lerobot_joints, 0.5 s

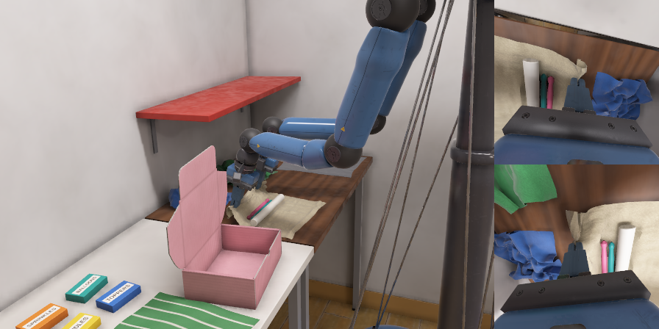R joints -17 13 79 -5 -76 -73, 567 -89 60, 30 0 -95, -95 0 -30, 2. L joints -17 13 80 -5 -77 -73, 565 90 62, 30 1 -95, 95 0 30, 2. Torso joints 776. Base. Camera -91 1332 642, 42 -86 -31, -90 -42 -5
{"right_j1.pos": -16.7, "right_j2.pos": 13.3, "right_j3.pos": 79.3, "right_j4.pos": -5.0, "right_j5.pos": -75.7, "right_j6.pos": -73.0, "right_grip.pos": 2, "left_j1.pos": -16.9, "left_j2.pos": 13.1, "left_j3.pos": 79.9, "left_j4.pos": -5.5, "left_j5.pos": -76.5, "left_j6.pos": -72.8, "left_grip.pos": 2, "t1.pos": 776.4, "forward.pos": 0.0, "left.pos": 0.0, "turn_left.pos": 0.0}

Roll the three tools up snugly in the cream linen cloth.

{"right_j1.pos": -17.1, "right_j2.pos": 11.5, "right_j3.pos": 82.6, "right_j4.pos": -5.2, "right_j5.pos": -76.8, "right_j6.pos": -72.7, "right_grip.pos": 3, "left_j1.pos": -17.3, "left_j2.pos": 11.1, "left_j3.pos": 83.4, "left_j4.pos": -5.7, "left_j5.pos": -77.3, "left_j6.pos": -72.4, "left_grip.pos": 0, "t1.pos": 776.4, "forward.pos": 0.1, "left.pos": 0.0, "turn_left.pos": 0.0}
